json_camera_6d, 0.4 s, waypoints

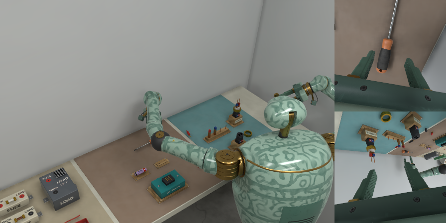R 610 -62 1933, -83 39 40, -10 61 -79, 58. L -80 100 1972, -3 79 62, -57 -52 63, 62. Base. Camera 1373, 2 -79 -61
{"right": {"position": [0.610, -0.062, 1.933], "rotation": [0.550, 0.693, 0.466, -0.096, 0.607, -0.789], "gripper": 0.058}, "left": {"position": [-0.080, 0.100, 1.972], "rotation": [-0.818, 0.336, -0.467, -0.575, -0.518, 0.633], "gripper": 0.062}, "base": [0.000, 0.000, 0.000]}

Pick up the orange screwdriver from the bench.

{"right": {"position": [0.610, -0.062, 1.933], "rotation": [0.551, 0.692, 0.466, -0.096, 0.607, -0.789], "gripper": 0.058}, "left": {"position": [-0.081, 0.160, 2.005], "rotation": [-0.819, 0.338, -0.463, -0.573, -0.513, 0.639], "gripper": 0.062}, "base": [0.000, 0.000, 0.000]}
